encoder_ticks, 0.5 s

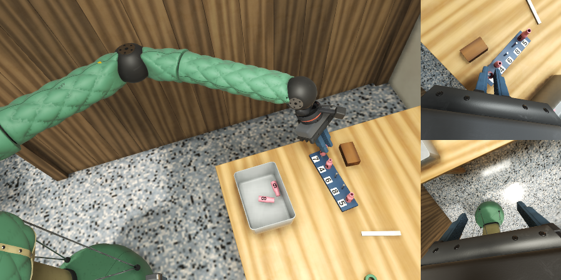R joints 101 50 -84 123 -77 98 -106, 619 -168 294, 0 0 -100, 0 -100 0, 110. L joints 82 35 -85 65 94 -59 -21, 1064 234 83, 34 -36 -87, -73 -68 0, 14. Torso joints 586. Camera 817 -199 956, -9 52 -85, 98 -11 -17
3199,2616,1087,3448,1176,3160,846,110,2982,2447,1085,2784,3114,1374,1811,14,586

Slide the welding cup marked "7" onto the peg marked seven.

3199,2616,1087,3448,1176,3160,846,110,2973,2447,1086,2783,3110,1381,1809,8,586
